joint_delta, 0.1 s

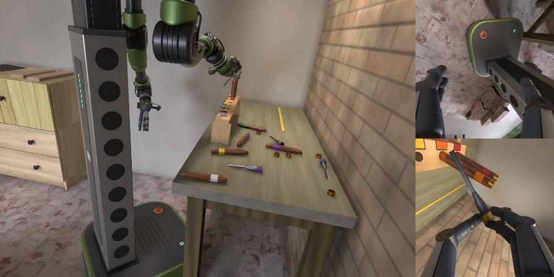R joints -43 -19 113 -40 -65 12, 476 -7 1033, 92 35 -18, -6 57 82, 7, tips 0 -13 145, 12 17 147, -12 7 144. L joints 61 -3 49 11 -106 17, 139 286 689, -19 -33 -92, -16 -92 36, 126, tips 0 75 145, 12 -74 147, -12 -74 147. Torso joints 771. Base. Camera -302 -886 1181, 54 74 -39, 82 -56 8

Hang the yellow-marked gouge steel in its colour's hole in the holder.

R445546428389387549493t500514494i500478490m500498499 B500500500
